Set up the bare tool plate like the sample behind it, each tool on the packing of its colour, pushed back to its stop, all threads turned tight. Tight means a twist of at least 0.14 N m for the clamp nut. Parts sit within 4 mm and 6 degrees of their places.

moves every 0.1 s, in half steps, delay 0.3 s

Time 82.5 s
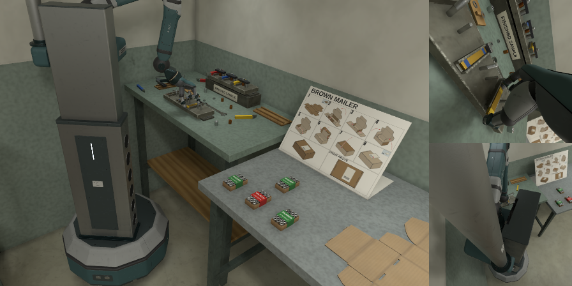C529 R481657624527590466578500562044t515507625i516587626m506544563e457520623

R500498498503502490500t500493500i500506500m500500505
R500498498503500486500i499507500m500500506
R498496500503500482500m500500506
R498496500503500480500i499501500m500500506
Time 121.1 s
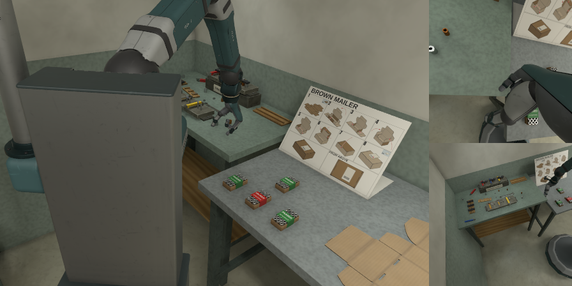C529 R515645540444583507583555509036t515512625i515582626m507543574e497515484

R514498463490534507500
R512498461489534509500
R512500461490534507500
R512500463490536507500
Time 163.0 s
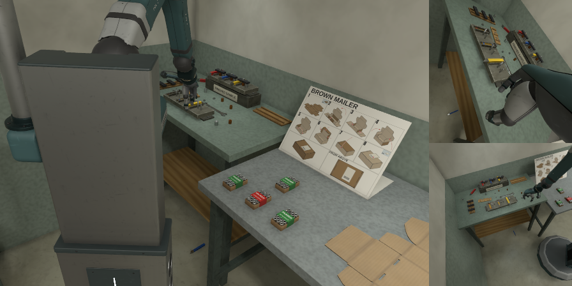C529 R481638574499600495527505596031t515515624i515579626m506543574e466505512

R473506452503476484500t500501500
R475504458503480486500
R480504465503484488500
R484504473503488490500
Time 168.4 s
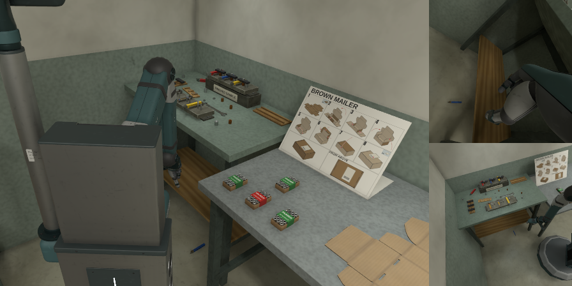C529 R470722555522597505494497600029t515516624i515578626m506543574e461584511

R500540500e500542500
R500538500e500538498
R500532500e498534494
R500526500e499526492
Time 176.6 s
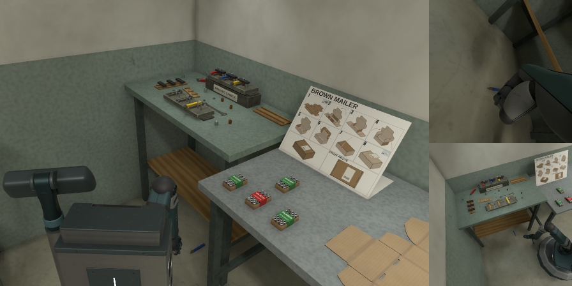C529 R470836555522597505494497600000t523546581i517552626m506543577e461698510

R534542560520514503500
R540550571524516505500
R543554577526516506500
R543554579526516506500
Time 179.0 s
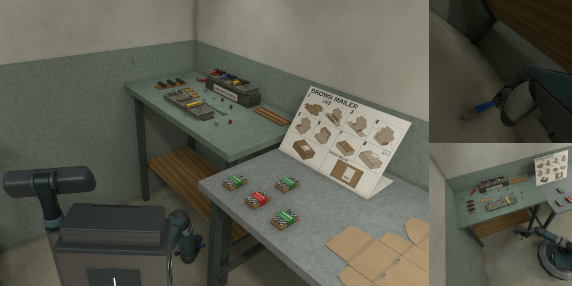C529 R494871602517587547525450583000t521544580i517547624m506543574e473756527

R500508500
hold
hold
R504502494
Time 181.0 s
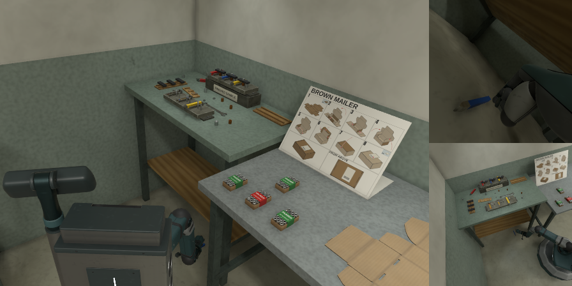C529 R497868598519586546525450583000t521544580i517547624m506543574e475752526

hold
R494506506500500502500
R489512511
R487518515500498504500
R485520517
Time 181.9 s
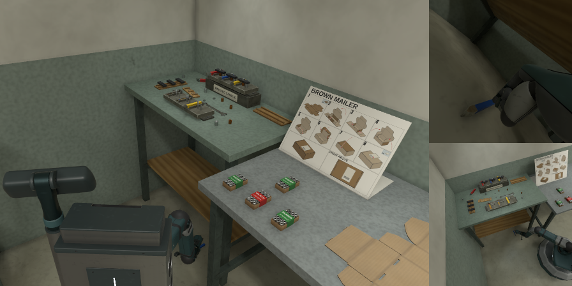C529 R494872601517587546525451583000t521544580i517547624m506543574e474755527

R500512500500500500500
hold
hold
R504510494
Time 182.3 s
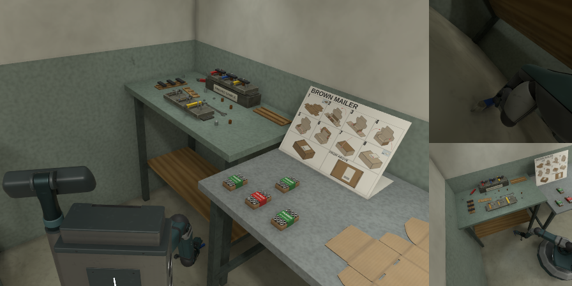C529 R494876602517586548525449583000t521544580i517547624m506543574e473761527

R509510489498502500500
R511510487498502498500i500501500
R511510487
R511510485496502498500i500501500
R511508485i500499500
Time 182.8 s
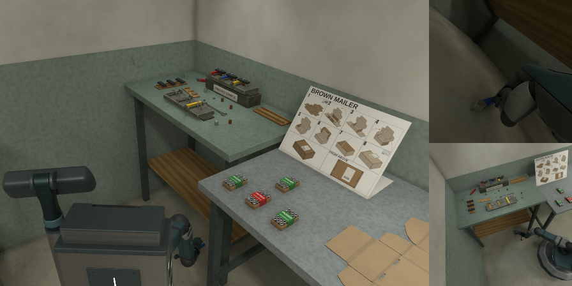C529 R494876601517586548525450583000t521544580i517548625m506543574e473761526

R507502490i499500500
R504490496i500502501
R502482498500500498500i500501500
R502484498
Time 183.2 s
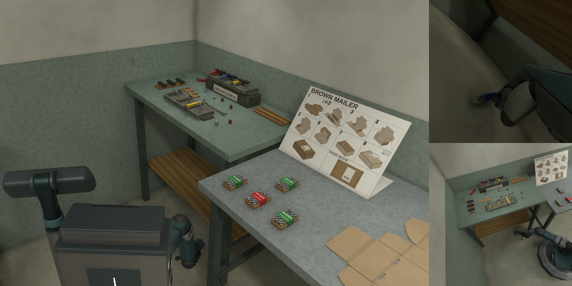C529 R496877598519587546525450583000t521544580i517547624m506543574e475760526

R502484498
R502484500i500499500
R500486500i500498500
R500486498i500499500
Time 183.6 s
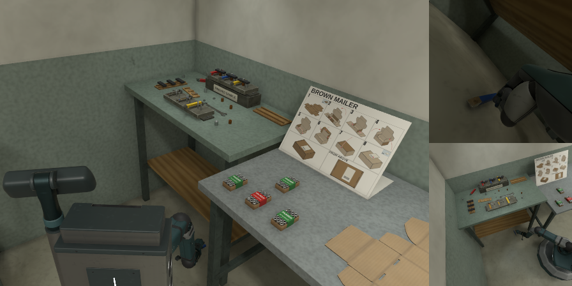C529 R497874598520587546525450583000t521544580i517548624m506543574e475758526

R502484498i500501500
R502484498
R500486500
R500486500
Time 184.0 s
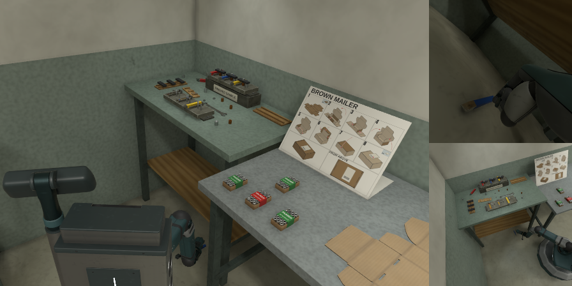C529 R497871598520587546525450583000t521544580i517547624m506543574e475754526

Ri500502501
hold
hold
R498506506
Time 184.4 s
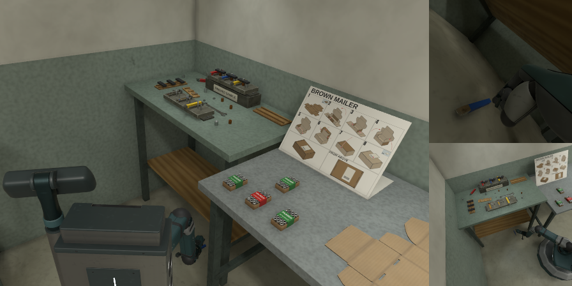C529 R497868597520587546525450583000t521544580i518546624m506543574e476751526

R495514510500500502500
R493520512502500504500
R491522513
R494526508
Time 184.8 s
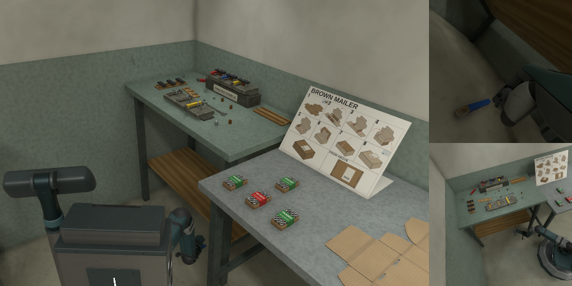C529 R497868598520587546525450583000t521544580i518548625m506543574e475751526

R498528502
R500524500500500500500
R500518502
R498510500
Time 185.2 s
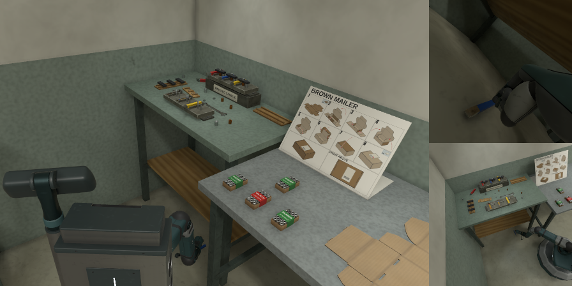C529 R496873600518587547526450583000t521544580i518548625m506543574e474757526

R498510498
Ri499500500
hold
hold
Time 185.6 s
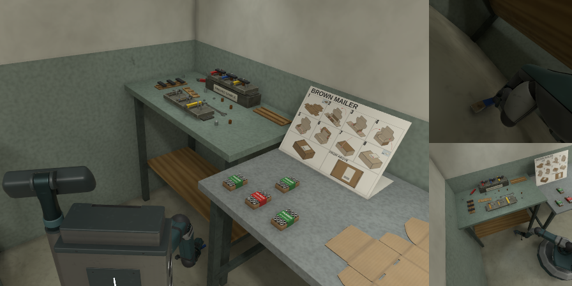C529 R496876600518586547526450582000t521544580i518548625m506543574e474760526

R504510494
R509510491498502500500
R511510487498502498500
R511510485
R511510485496502498500i500497499
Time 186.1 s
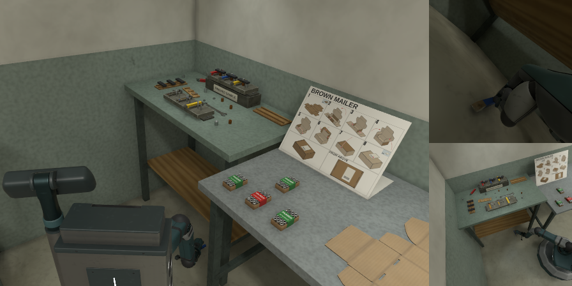C529 R496876600518586547526449582000t521544580i517549625m506543574e474760526

R511508487i500496499
R507500490i501495498
R504488496
R502482498i500501500
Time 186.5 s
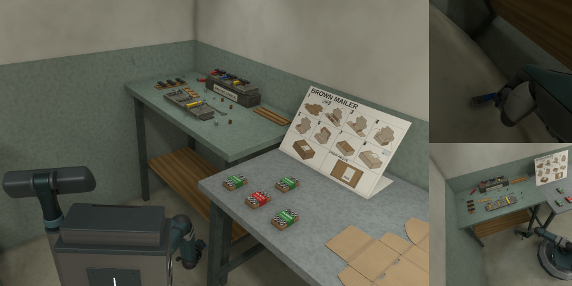C529 R498876597520586546526450583000t521544580i517550625m506543574e476760526

R502484498i500501501
R502484500
R500486498i500502501
R500484498500500498500i499502501
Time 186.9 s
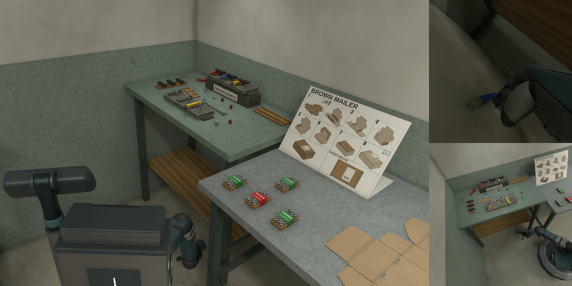C529 R499874596520587546526450583000t521544580i518545624m506543574e476758526

R502484500
R502486500
R500484500
R500484500
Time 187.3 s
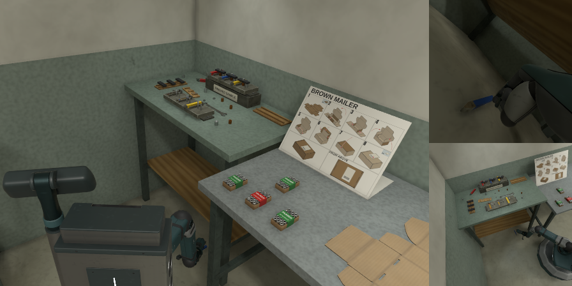C529 R499871596521586546526450583000t521544580i517548625m506543574e477755526

R500486498
hold
hold
hold
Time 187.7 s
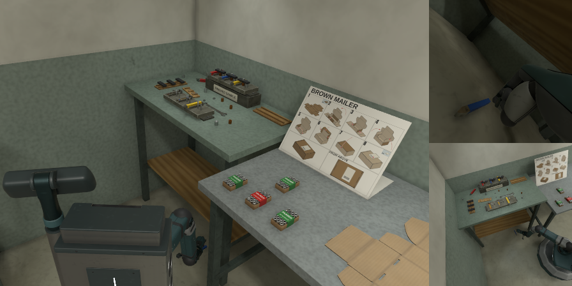C529 R499868596521586546526450583000t521544580i517547624m506543574e477751526

Rt500500502i500504501
Rt499498518i498518504
Rt497481538i497538504
Rt495458541i497549500
Rt495448525i499544496
Rt497464508
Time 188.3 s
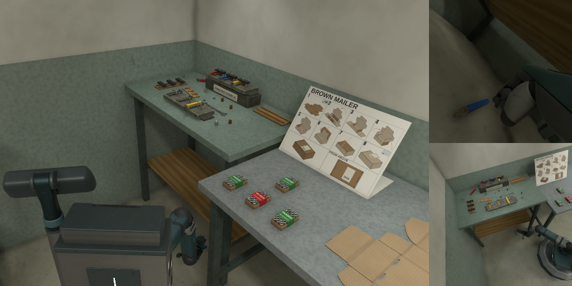C529 R499867596521586546526450583000t521544584i517550625m506543574e477750526

Rt499480499
hold
Rt500495499
hold
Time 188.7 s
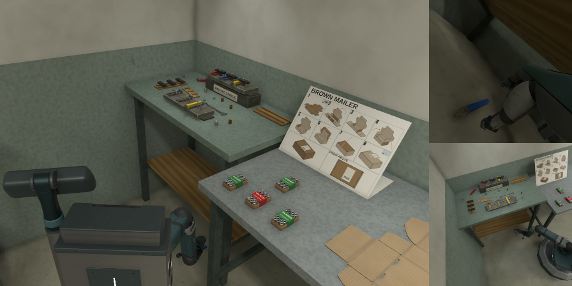C529 R499867596521586546526450583060t516497624i515601625m506543574e477750526

Rt500501500i501499500
R500500502498500500500t500516501i501488502
R500500502494498498500i500488501
R498500504490494493500t500514501i500485501
R496500506487492489500t500512500i500488500
R494502508481488487500t500511500i500488500
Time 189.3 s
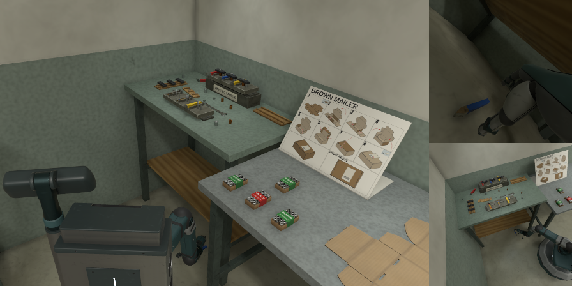C529 R499867596521587545525451583059t516497624i516598625m506543574e477750526

R492502507477486485500t500505500i500495500
R491502509475484484500t500504500i500495500
R493502510473482484500t500501500
R491504509473482484500t500507499i500492499m500500498
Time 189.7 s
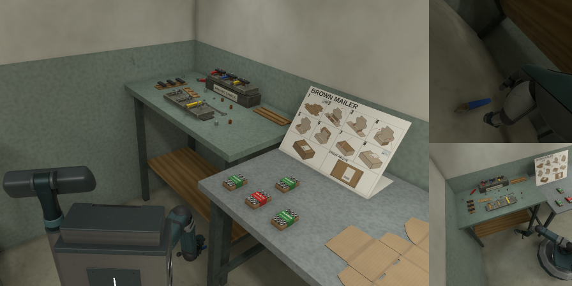C529 R498868597525590536515459590036t516512625i515583625m506543574e476748526

R491502509475480484500t500501500i500497500m500500499
R492502507477480485500t500508499i500492499m500500498
R494502508479482487500t500498500i500503500m500500501
R494504506483486491500
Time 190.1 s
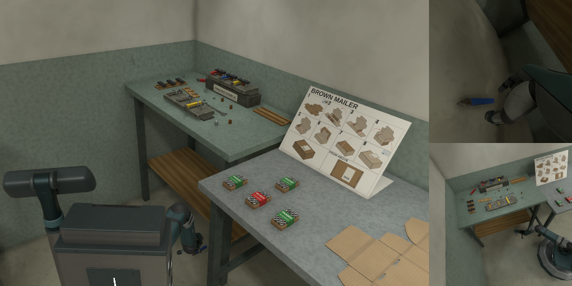C529 R497869598533592522499477597029t516516624i515577625m506543573e474744526

R496502504486488493500
R496500504490490493500
R498500504492494496500
R498502502496496498500
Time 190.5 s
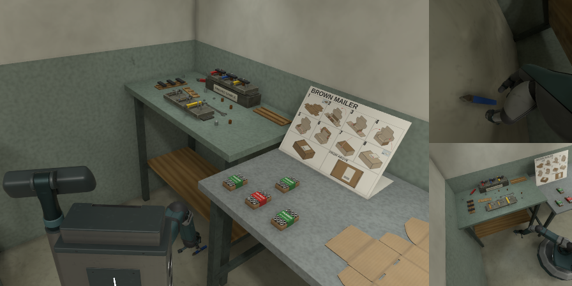C529 R496869599538591514485492599030t515516624i515578625m506543574e472743527

hold
hold
R500502500t500501500i500499500
R500510500t500505500i500496500
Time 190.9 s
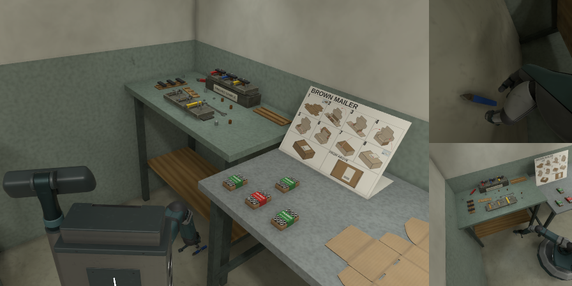C529 R496870600541591511480497598031t515515624i515579625m506543574e472743527

R502520500
R502528500t500505500i500496500
R500530502t500504500i500496500
R500526502t500504500i500496500
R500518500
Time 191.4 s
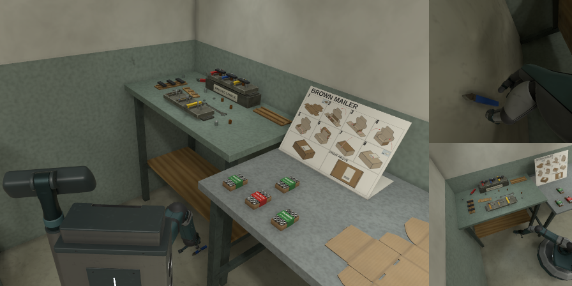C529 R496872600541591511480497598026t515518624i515576625m506543574e472745527

R500510498t500504500i500497500
Ri499497500
Rt500504500i500497500
Rt500504500i500497500
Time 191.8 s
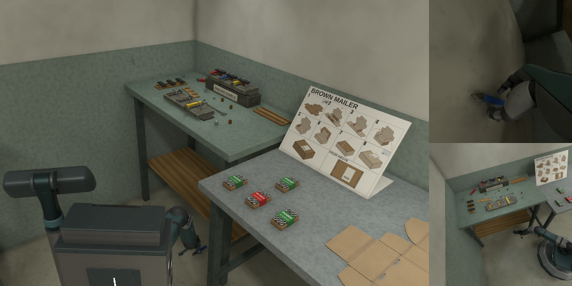C529 R496877600541591511480497598020t516523624i516572625m506543574e472751527

Rt500505500i500496500
Rt500505500
Rt500506500i499496500
R498502502t501506500i500496500
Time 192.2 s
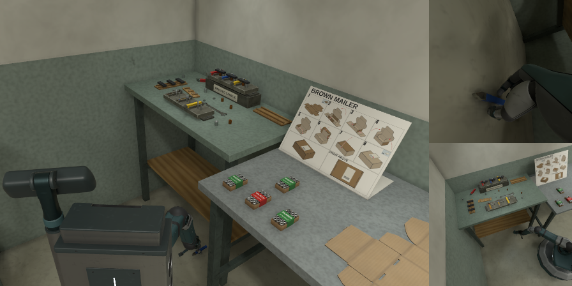C529 R496877600541591511480497598016t515525625i516569625m506543574e472751527

Rt501506499i500496500
Rt501507499i500496500
Ri500496500
Rt501505500i500496500
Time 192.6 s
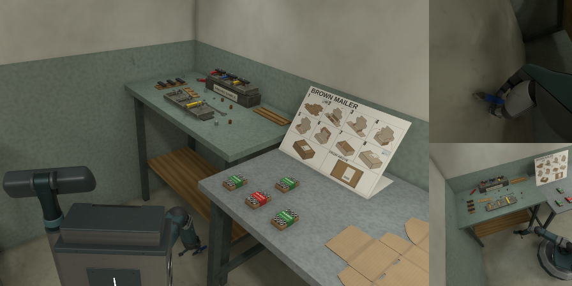C529 R496877600541591511480497598010t514529625i515564625m506543574e472751527

Rt501499500i500495500
Rt502503499i501497499
Rt502510497i501492497m500500497
Rt502512496i501491496
Rt502507498i501496499m500500497
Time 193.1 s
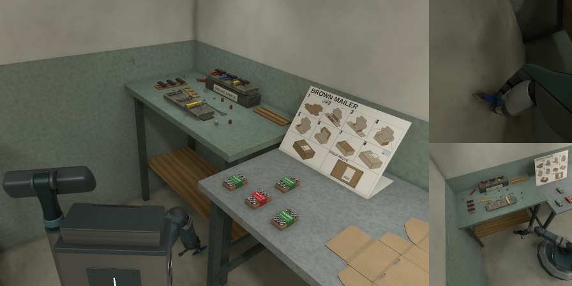C529 R496877600541591511480497598004t514533625i515561626m506543574e472751527

Rt502507498i501496499m500500497
Rt501506499m500500497
Rm500500497
hold
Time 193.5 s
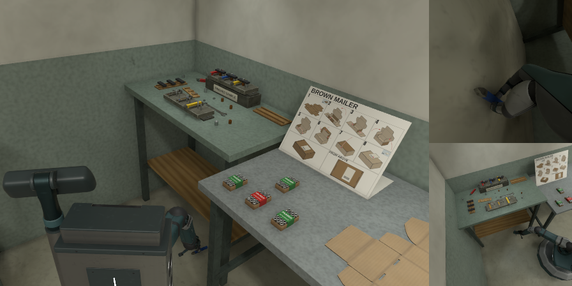C529 R496878600541591511480497598001t514535624i516558625m506544571e472751527

Ri501494498m500500497
hold
hold
R500502500500504504500m500501497
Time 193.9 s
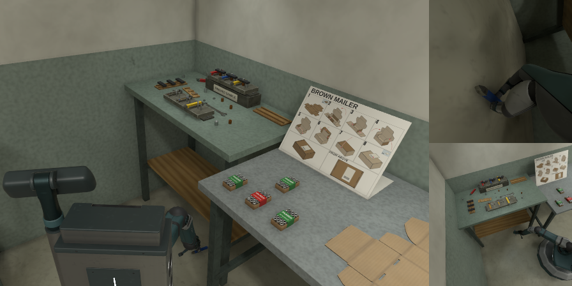C529 R496877600541591511480496598001t515535624i516559625m506544568e472751527

R502502500500506506500
R502502500497510510500t501507498i500494498
R502502502497514514500t502508498i501492498
R504502502499518516500t502510497i501490497m500500499
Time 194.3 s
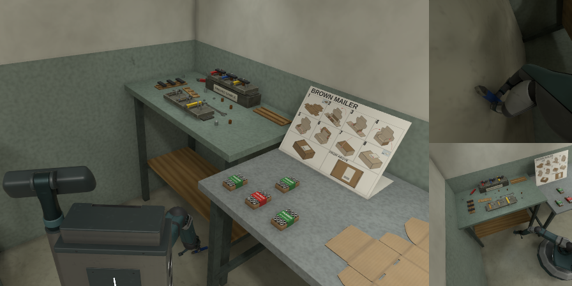C529 R496877600539591511482496598001t514535624i516559625m506544565e472751527

R504500502499520518500t503512496i502489496
R504502500499520518500t504513496i502488496
R502502500499520516500t504515495i502487495
R502502500501516514500t504513496i501488496
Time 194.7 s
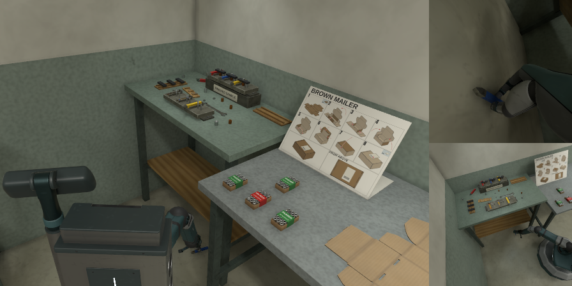C529 R496877600531595506493496600001t513535624i516558625m506545563e472751527

R502502500501514510500t504514495i501487495
R502502500499510508500i502487495
R500502500500506506500
Rt505514495
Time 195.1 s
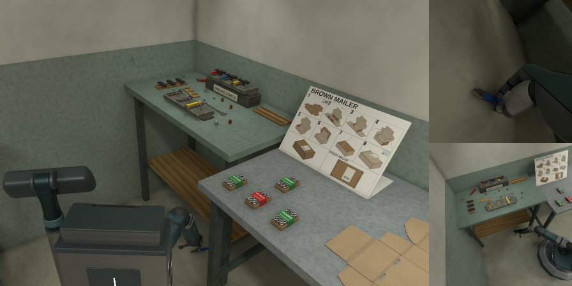C529 R496877600520598502507496600001t513536624i516558625m506545563e473751527

hold
hold
R498502498500498498500t502507498i501493498
R498502498500494496500t499500500i500499500
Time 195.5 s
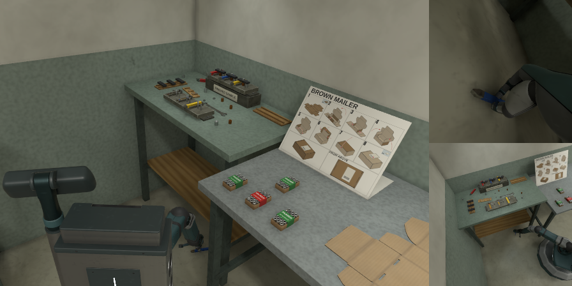C529 R496878600517598501511497599001t513536624i516558625m506545563e474751527

R498502500501488490500t500498500i500502500
R498502500501484486500t500496500i500504500
R496502498499482486500t500496500
R496502498499482484500
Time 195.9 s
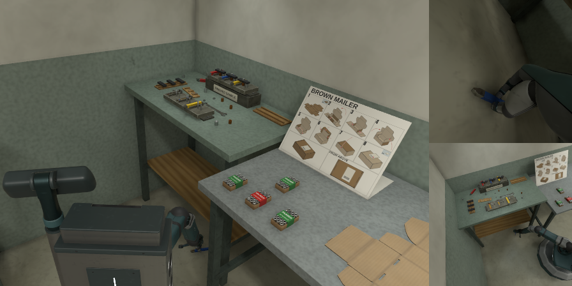C529 R496877600520598502508496600002t513535624i516559625m506545563e474751527

R498500500501484486500
R498500500501486488500t500497500
R498500500501490492500
R498500500500494494500t501499500i500501500m500500502
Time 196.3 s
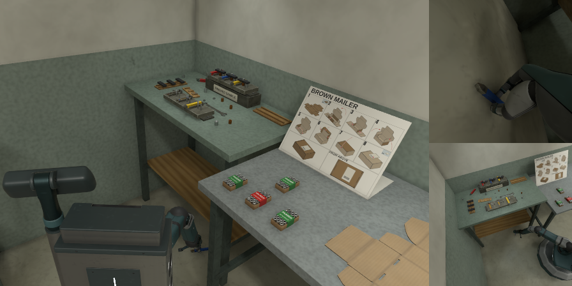C529 R496878600530595505494496600006t513532623i516562625m506545563e473751527

Rt501499501m500499507
Rt501499501i499502500m500499505
Rm500498505
Rt501499500m500499504
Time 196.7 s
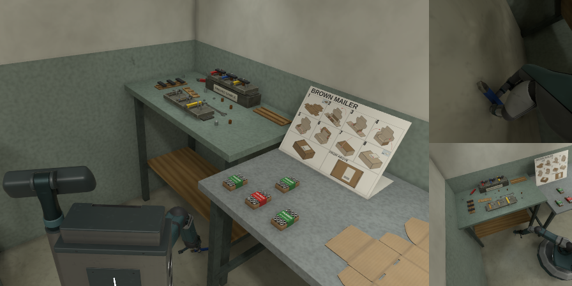C529 R496877600535593508488497599009t514530624i516563625m506545564e472751527

Rt501505500i500496500m500500506
hold
Ri500495500
Rt501505500i501495500
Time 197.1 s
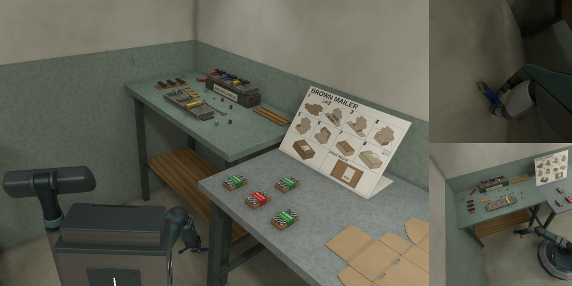C529 R496877600535593508488496599009t514530624i515565625m506542571e472751527

Rt501505500i501495500
Rt501505500i500499500
Rt501503499i500497499
R500502500t501509497i501491497m500500498
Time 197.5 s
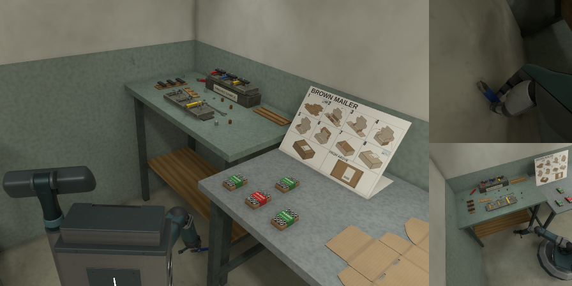C529 R496877600535593508488497599002t514534625i516559626m506543574e472750527

Rt502514495i502485495m500500497
Rt503516494i503484494m500500497
Rt503517494m500500497
Rm500500497
Rt502511497i502490497m500500497
Rt501507498i500494498m500500497
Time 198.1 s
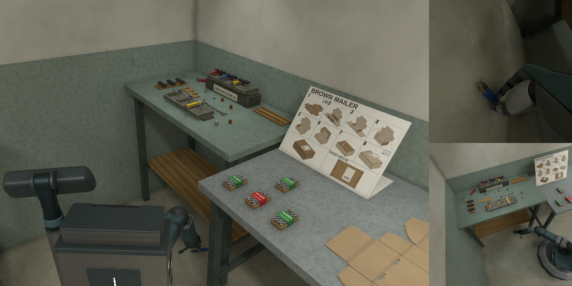C529 R496877600535593508488497599000t514536624i516557625m506544572e472750527

Rt501508498i500493498m500500497
Rt502511496i501490496m500500497
Rt501508498i501492498m500500497
Rt502508498m500500497
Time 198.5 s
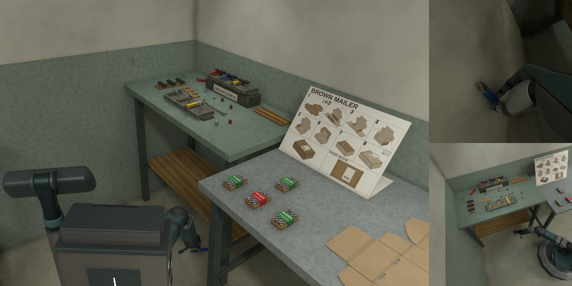C529 R496877600535593508488496599000t514535624i516557626m506544568e472750527

R500496498i501493498m500501498
R498490496t502510497i501492497m500501498
R498480494t501509497i501493497
R499472492
